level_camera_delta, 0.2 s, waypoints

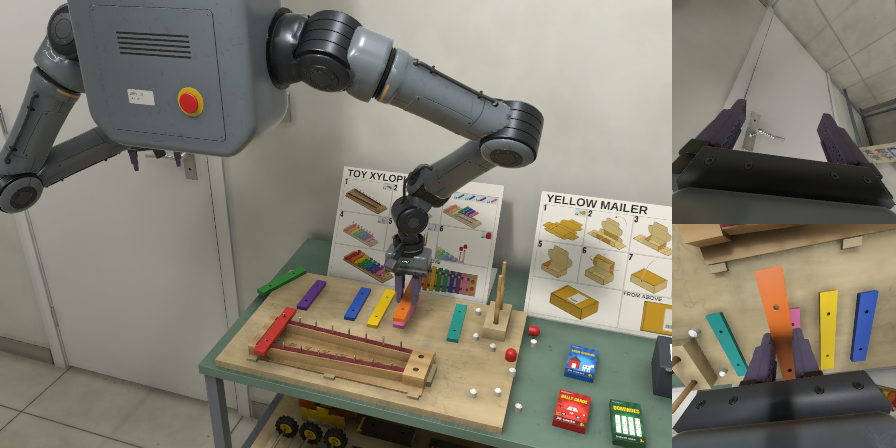R 142 849 1277, 1 100 0, -94 0 33, 25. L -476 631 1595, -12 88 46, -97 0 -24, 94. Base. Camera 944, -1 46 89, 100 3 0

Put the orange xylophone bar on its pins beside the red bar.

R448499486499501501475 L500500500 B500500500
